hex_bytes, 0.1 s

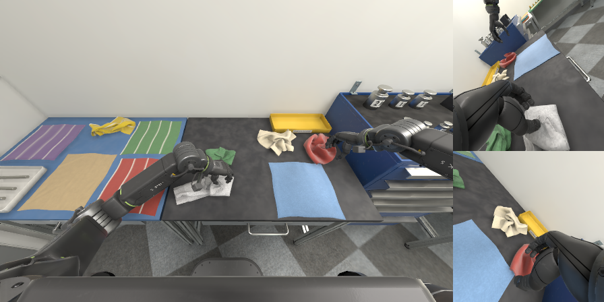R 407 444 367, 0 100 0, -18 0 98, 44, tips 13 11 104, 18 67 105, 3 68 105, -11 68 102, -23 70 92. L -18 517 281, 0 100 0, -95 0 -32, 26, tips 12 -20 104, 20 -59 106, 5 -59 105, -8 -34 55, -18 -33 50. Base. Head 0 50. Camera 1397, 0 77 64, 100 0 0

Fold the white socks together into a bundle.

8008008008008008007268008008008008008008008008008008008008008008007E58777EE7FD7FE80AAC1800800800800800800800800800800800800800800800800800800800800
